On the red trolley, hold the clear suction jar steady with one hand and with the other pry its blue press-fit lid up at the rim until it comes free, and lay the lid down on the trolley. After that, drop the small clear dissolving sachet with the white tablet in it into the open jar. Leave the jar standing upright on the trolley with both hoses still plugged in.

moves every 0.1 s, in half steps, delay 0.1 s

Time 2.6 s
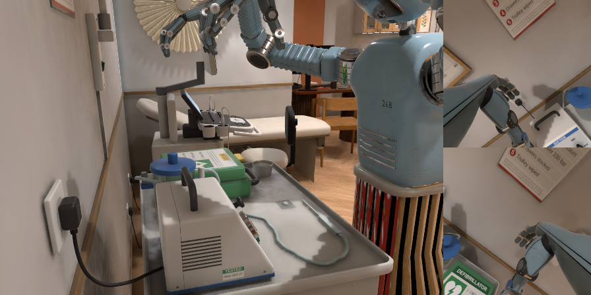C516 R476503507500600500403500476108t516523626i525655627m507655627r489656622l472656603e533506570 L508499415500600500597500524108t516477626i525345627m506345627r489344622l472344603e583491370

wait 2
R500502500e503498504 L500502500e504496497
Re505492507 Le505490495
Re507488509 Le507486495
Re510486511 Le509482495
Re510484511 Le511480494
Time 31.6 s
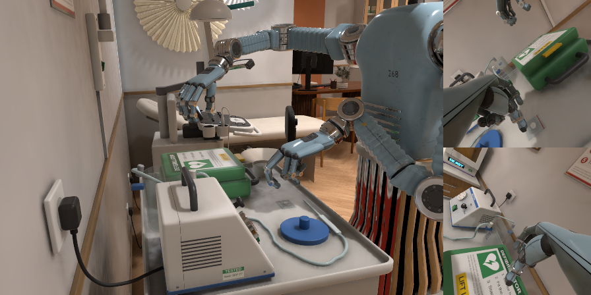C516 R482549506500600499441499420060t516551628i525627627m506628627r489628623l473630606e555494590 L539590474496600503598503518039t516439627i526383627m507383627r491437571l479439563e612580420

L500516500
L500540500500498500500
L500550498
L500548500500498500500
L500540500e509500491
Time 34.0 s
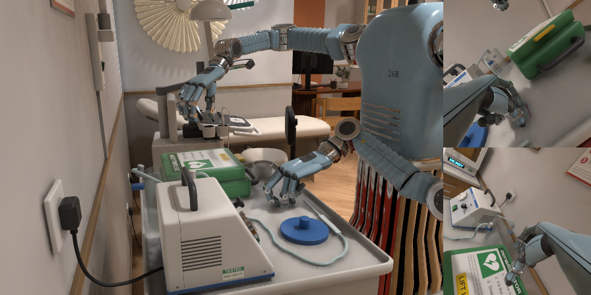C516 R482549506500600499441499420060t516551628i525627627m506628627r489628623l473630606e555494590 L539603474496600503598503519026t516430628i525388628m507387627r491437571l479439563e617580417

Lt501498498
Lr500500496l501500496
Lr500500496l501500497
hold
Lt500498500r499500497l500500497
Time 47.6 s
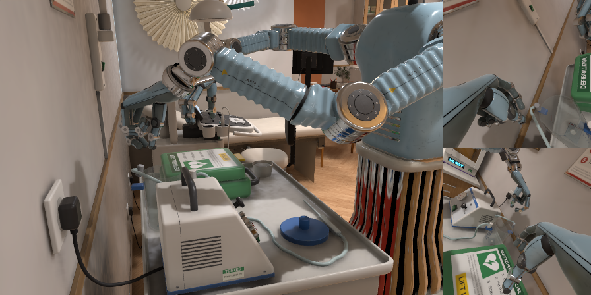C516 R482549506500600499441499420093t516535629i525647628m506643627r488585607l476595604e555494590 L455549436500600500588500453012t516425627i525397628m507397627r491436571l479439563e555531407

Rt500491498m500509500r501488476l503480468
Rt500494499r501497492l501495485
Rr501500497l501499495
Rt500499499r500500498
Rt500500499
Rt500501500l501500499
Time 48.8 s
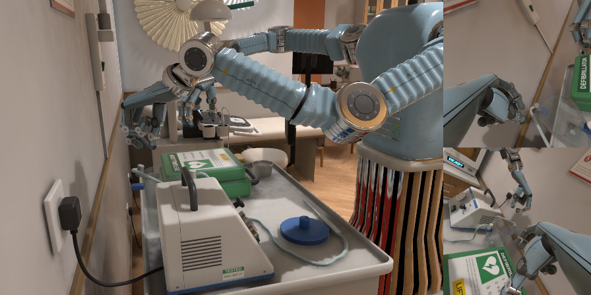C516 R480551501500600500441500420095t516531628i526644628m506643627r490563572l479561563e550497587 L455549436500600500588500453012t516425627i525397628m507397627r491436571l479439563e555531407

R471518413t500508500i500488500m500488500e441526442
R471520407i500488500m501488500
R470518405t500505498i500488500m501488500 L500498500
R471520407t500508500i500488500m500488500
R471520413498500502500t500512500i500488500m500488500
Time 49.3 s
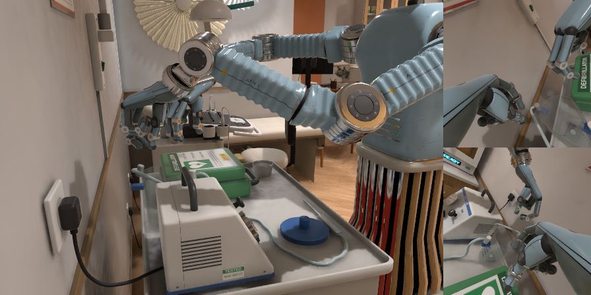C516 R472556477501600501441501419065t516543628i526625627m507624627r490563572l479561563e535504570 L455549436500600500588500453012t516425627i525397628m507397627r491436571l479439563e555531407

R478528428t500512500i500488500m500488500
R486540456t500512499i500495500m500495500
R493546479t500512499i500495500m500495500
R499546494t500512499i500497500
R500542500t500508501i500499500m500499500
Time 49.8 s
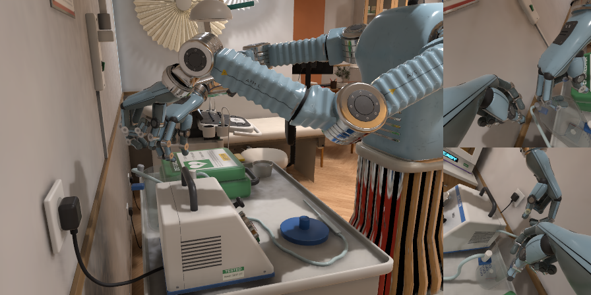C516 R467565461501600500441501419034t516560627i526611627m507611627r490563572l479561563e527511555 L455549436500600500588500453012t516425627i525397628m507397627r491436571l479439563e555531407

R500534502t500502500i500497500m500497500r500500499l501500499e502512498
R502524502t500500501i500499500m500499500r501500500l501500500
R502510500t499500501r501500500
Rm500501500r500500501
R500498500t500502501r499500500
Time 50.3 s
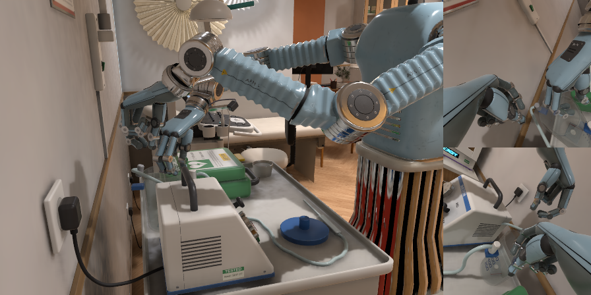C516 R467573461500600500441500419023t516568628i526608627m507607627r491563571l479560563e528515555 L455549436500600500588500453012t516425627i525397628m507397627r491436571l479439563e555531407

Rt500502500
hold
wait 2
Rt500504498i500495500m500495500
hold
Ri500495500m500495500
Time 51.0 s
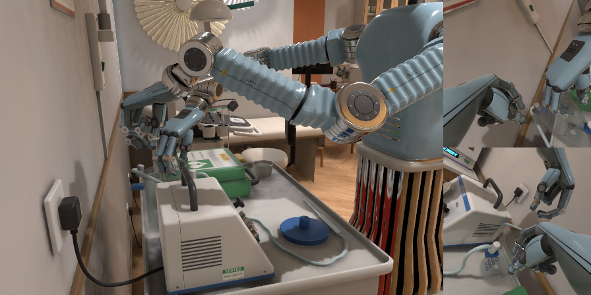C516 R467573461500600500441500419020t516571628i526607627m507607627r490563572l479560563e528515555 L455549436500600500588500453012t516425627i525397628m507397627r491436571l479439563e555531407

Rt500508499i500495500m500495500
Rt500508499i500495500m500495500
Rt500506499i500495500m500495500
Rt500501500i500494500m500495500
Ri500499500m500499500
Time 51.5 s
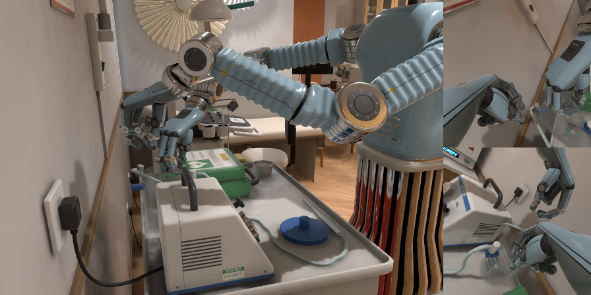C516 R467573461500600500441500419003t516580626i526599628m507599627r490563572l479560563e528515555 L455549436500600500588500453012t516425627i525397628m507397627r491436571l479439563e555531407

Rt501505498i499498499m500499499r500500499l501500499
Rt501510497i499497499m499498499r500500496l501500497
Rt501513495i498494498m499495498l501500496
Rt501511496r500500496
Rm500494498r500500496l501500496
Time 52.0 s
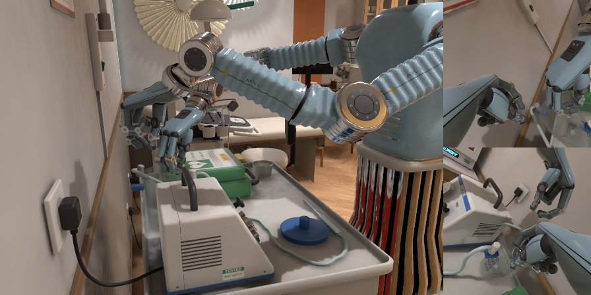C516 R467573461500600500441500419000t516581626i526598627m507598627r491563569l479561560e528515555 L455549436500600500588500453012t516425627i525397628m507397627r491436571l479439563e555531407

Rr500500496
Rr500500496l501500497
Rr499500496l500500497
hold
Rr499500496l500500497
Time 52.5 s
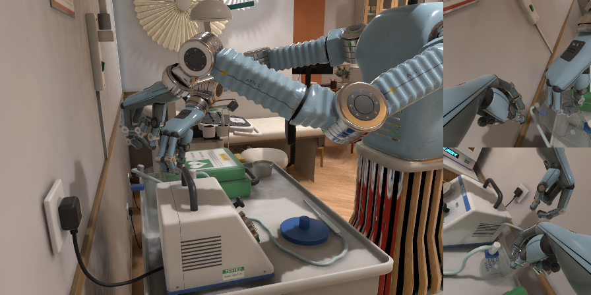C516 R467573461500600500441500419000t516581626i525598627m507598627r491562563l479561555e528515555 L455549436500600500588500453012t516425627i525397628m507397627r491436571l479439563e555531407

hold
Rr500501498l500501497
R502496500
R502496502500498500500r500502499
R505494503500496500500
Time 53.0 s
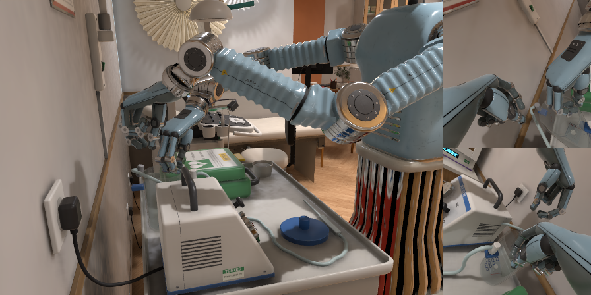C516 R467573461500600500441500419000t516582626i525598627m507598627r491562559l478562551e528515555 L455549436500600500588500453012t516425627i525397628m507397627r491436571l479439563e555531407

R507496505500496500500
R509496507500494500500r499502499
R509498509500494500500
R509496507500494500500
R509496507502494500500
